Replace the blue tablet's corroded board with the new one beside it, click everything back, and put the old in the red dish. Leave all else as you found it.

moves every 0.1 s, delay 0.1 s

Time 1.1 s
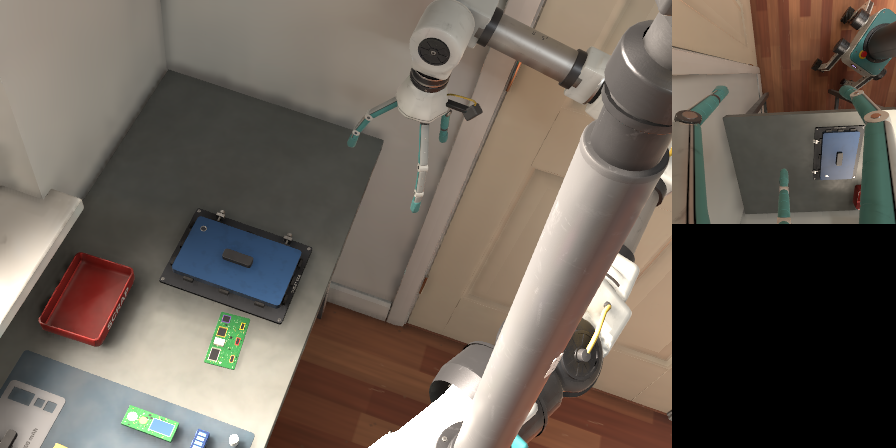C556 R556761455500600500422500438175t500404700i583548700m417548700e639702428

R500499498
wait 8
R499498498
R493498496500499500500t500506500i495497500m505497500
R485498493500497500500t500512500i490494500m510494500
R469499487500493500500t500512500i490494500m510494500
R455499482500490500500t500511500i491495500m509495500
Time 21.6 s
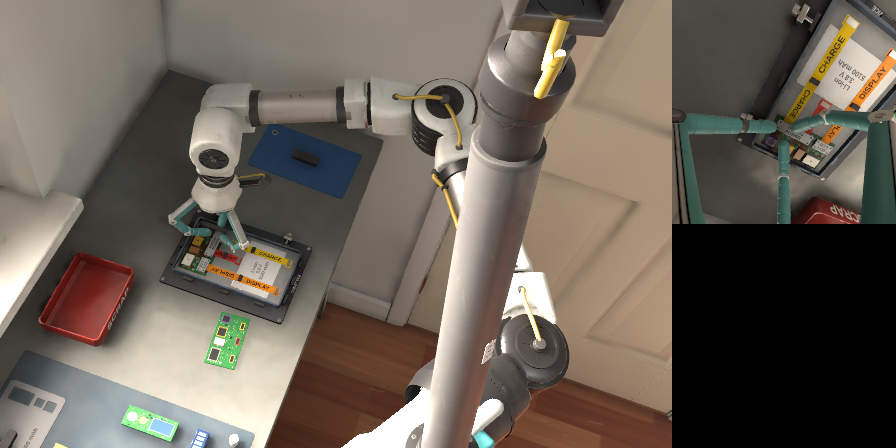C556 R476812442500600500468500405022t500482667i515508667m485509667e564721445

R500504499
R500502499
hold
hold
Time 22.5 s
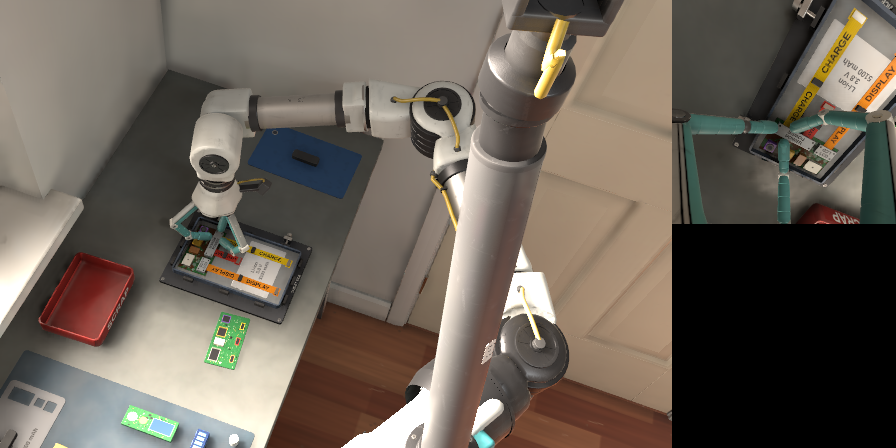C556 R476814442500600500468500405016t500486668i513507667m487507667e564723445

Rt500499500i500501500m501500500
Rt500505497i495497497m505497497
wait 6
R500498499
hold
R500497499
R500496499
R500495499
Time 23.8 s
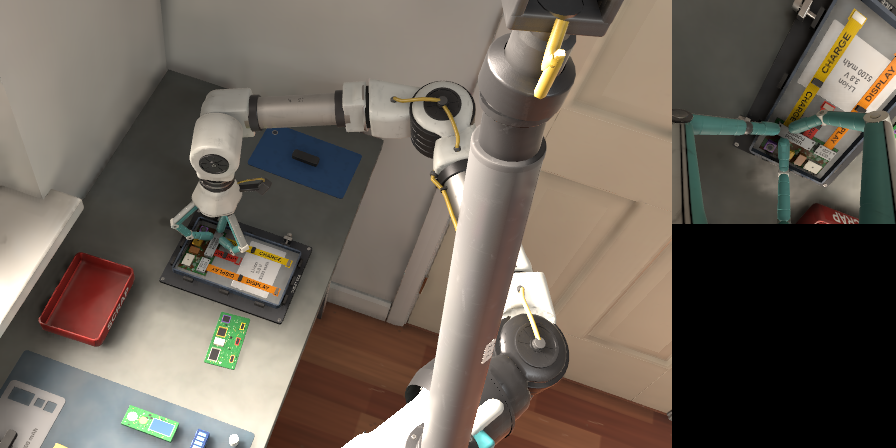C556 R476814442500600500468500405014t500488666i512507667m488507667e564723445

hold
R500494498500500500500
R500493498
hold
R500497499t500502499
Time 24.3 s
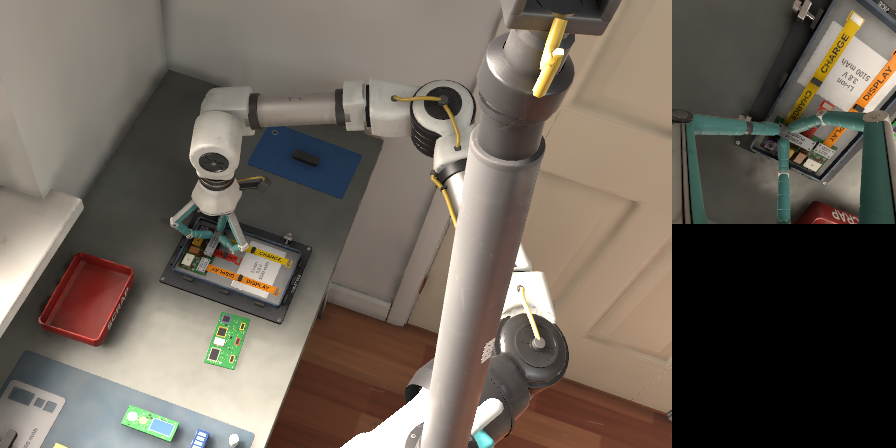C556 R476813441500600500468500405013t500488666i512506667m488506667e564722445

hold
hold
R500498498m505499498
Ri495499498
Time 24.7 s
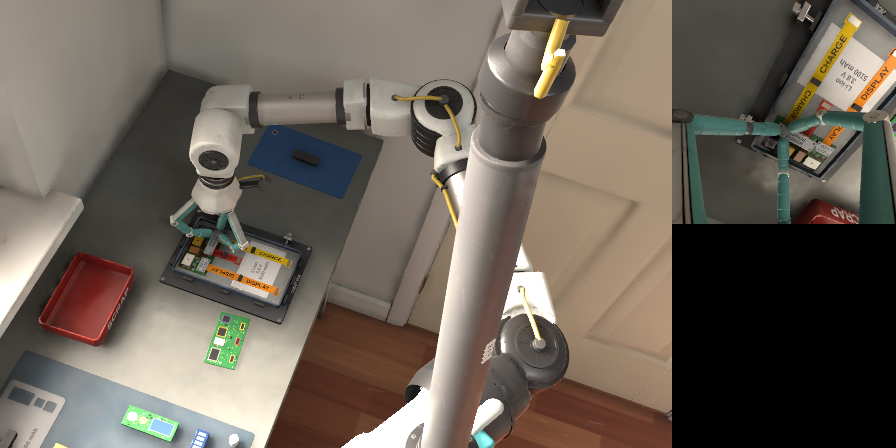C556 R476812442500600500468500405012t500489666i512506667m488506667e564722445

hold
hold
R500496499
R501493501
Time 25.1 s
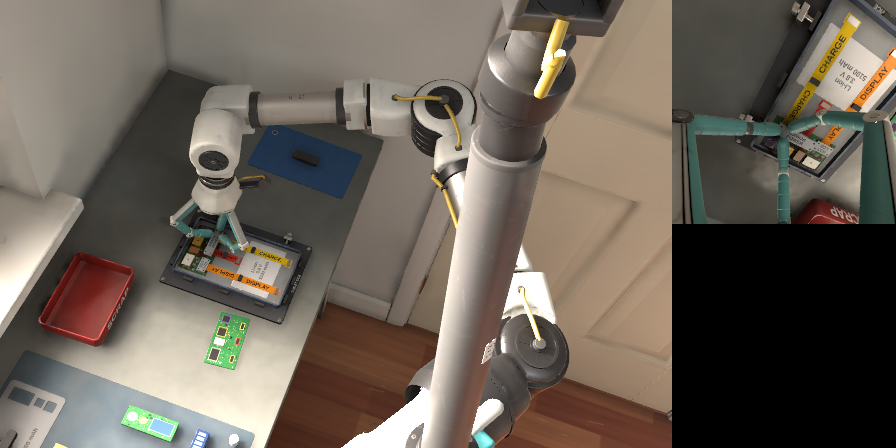C556 R476812441500600500468500405012t500489666i512506667m488506667e564722445

R503490507t500501500i494499497e503495500
R507491516
R513493529
R518497541
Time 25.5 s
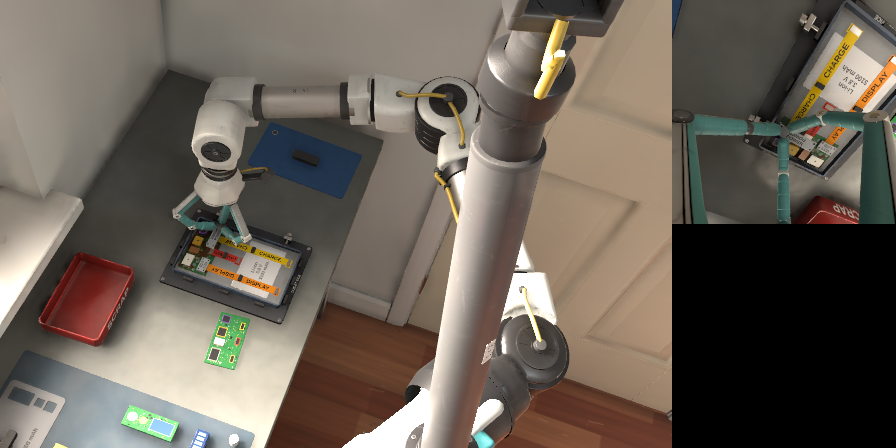C556 R478809447500600500468500405012t500489666i512506667m488506667e566720446

R522499549
R523501551500499500500
R520506545
R516512536m506499497
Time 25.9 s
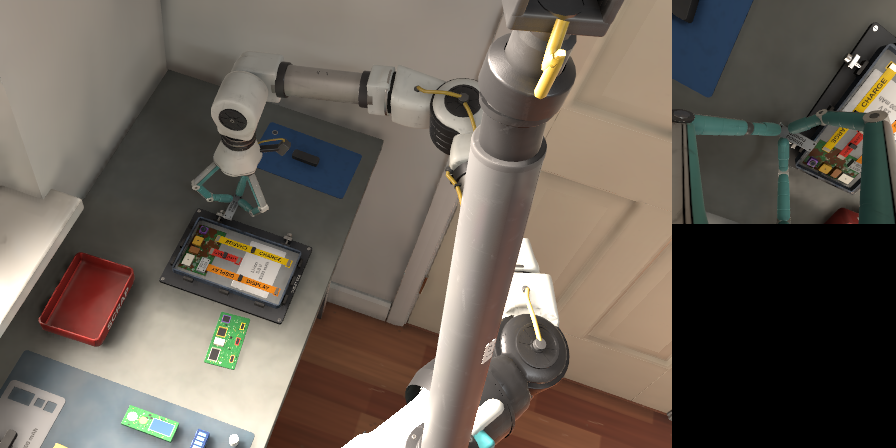C556 R485810462500600500469499405012t500489666i512506667m488506667e571722447

R510515523
R505513512
R502510503
R500507499
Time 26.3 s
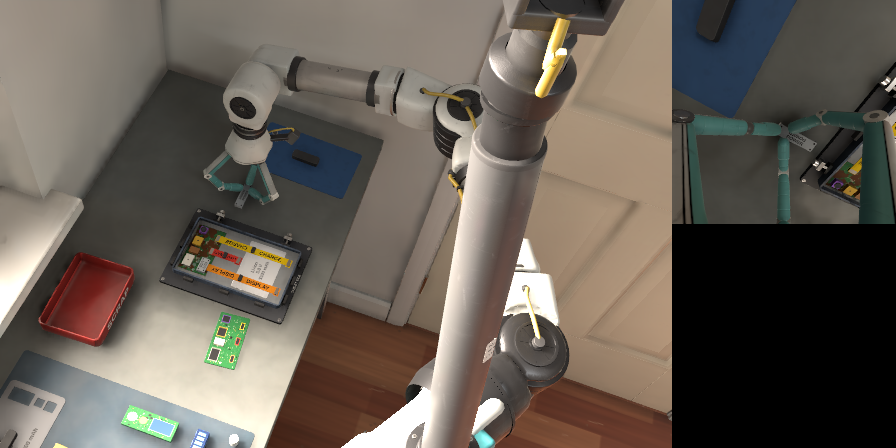C556 R488815470500600499469499405012t500489666i512506667m488506667e574726448

R500504498
R500502498
R500501499
R500500499
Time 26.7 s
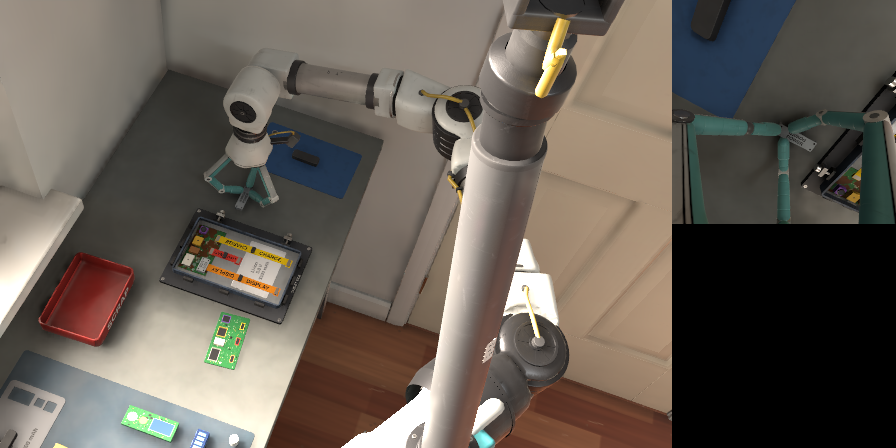C556 R488817470500600500469500405012t500489666i512506667m488506667e574726448

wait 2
Ri495499498m505499498
Ri498500499m502500499
Rt500499500i501500500m499500500
R500499498t500498500i501501500m499501500
Rt500497500i502501500m498501500
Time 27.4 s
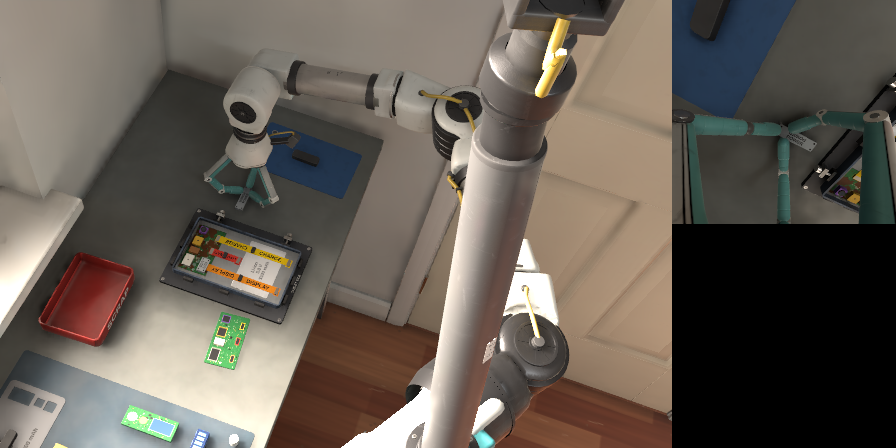C556 R488817470500600500469500405014t500488666i512506667m487506667e574727448

Rt500497500i503502500m497502500
R500499499t500494500i505503500m495503500
Rt500494501
hold
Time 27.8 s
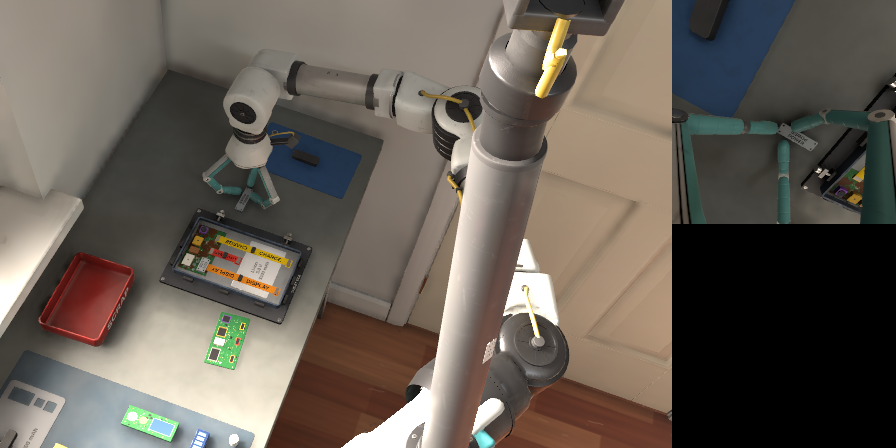C556 R488817470500600500469500405023t500483666i516509667m484509667e574727448

Rt500498501
hold
hold
R500500499
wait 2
R500495498
